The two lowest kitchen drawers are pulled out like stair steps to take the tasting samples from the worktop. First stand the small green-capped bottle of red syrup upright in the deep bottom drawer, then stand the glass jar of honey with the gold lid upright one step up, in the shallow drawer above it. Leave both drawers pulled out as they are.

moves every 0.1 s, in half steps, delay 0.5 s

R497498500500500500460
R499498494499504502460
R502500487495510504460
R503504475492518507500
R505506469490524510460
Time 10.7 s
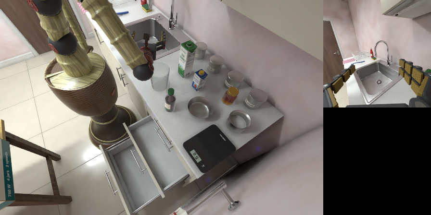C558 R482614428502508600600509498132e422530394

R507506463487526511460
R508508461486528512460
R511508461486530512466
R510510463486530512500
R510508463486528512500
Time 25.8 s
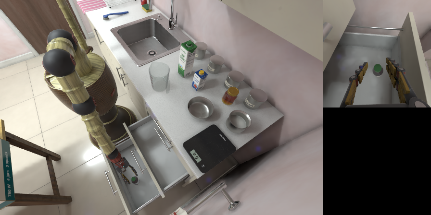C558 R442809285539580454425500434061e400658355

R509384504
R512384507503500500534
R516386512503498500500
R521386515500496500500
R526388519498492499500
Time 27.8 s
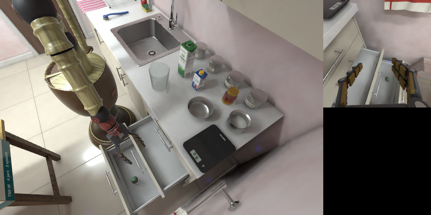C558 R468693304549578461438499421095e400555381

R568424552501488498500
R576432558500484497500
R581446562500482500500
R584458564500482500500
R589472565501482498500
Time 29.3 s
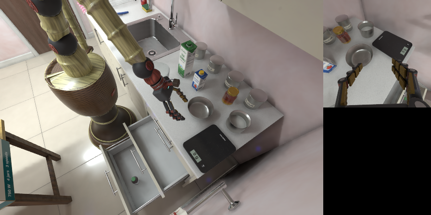C558 R529654346561577482472500404095e422528395

R590494563501484498500
R590490563501484498500
R586490563501484498500
R573492553500486497500
R556494539500490497500
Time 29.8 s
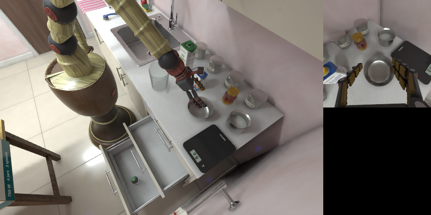C558 R555654363563577491487500401095e436534398

R529494521
R508492506
hold
hold
hold
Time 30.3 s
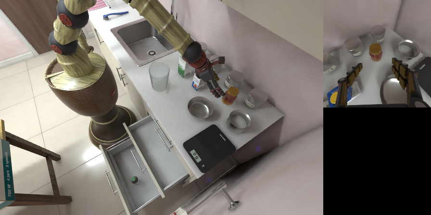C558 R577653377564577499499500400095e448542402

hold
R496500495
hold
R495498496
hold
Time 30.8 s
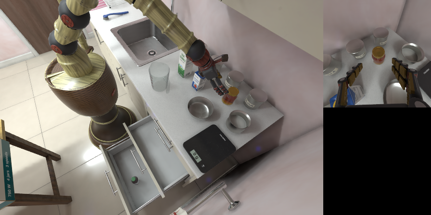C558 R578653378564577500500500400095e449543402

hold
R511512495500500500496
R526528494
R541548495
R552556496
R554562497
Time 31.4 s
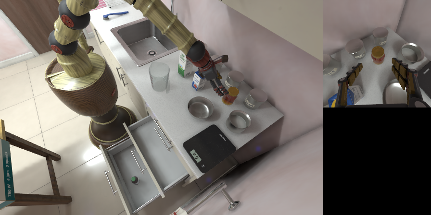C558 R578653378564577500500500400095e449543402

R550560499500500497490
R540548502
R530536502
R523526499
R518522499501500498500
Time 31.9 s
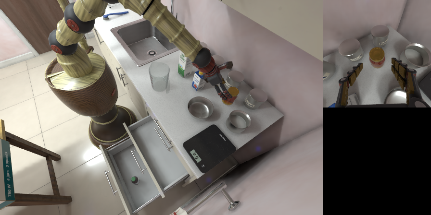C558 R589665376563577500500500400091e460557400

R508512499
R501502498
hold
R496494499500500500478
R496496499
